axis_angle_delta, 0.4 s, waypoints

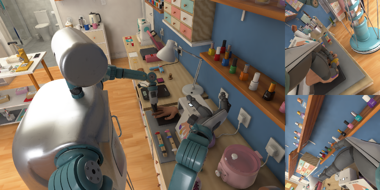R 471 -46 482, 11 98 14, 99 -9 -9, 96, tips 15 -12 123, 21 106 124, 4 106 125. L 371 409 64, 0 0 -100, 1 100 0, 3, tips 18 -33 107, 18 -58 108, 7 -44 65. Base. Camera 203 -489 863, 9 80 -59, 98 -18 -9

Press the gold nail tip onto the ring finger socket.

left position: -0.1 0.0 -0.3; rotation: 0.89 -0.45 -0.03 0.4; gripper: 0.0; thumb: 0.1 -0.3 -0.2; index: 0.1 0.4 -0.2; middle: 0.0 0.0 0.0
base: 0.0 0.0 0.0
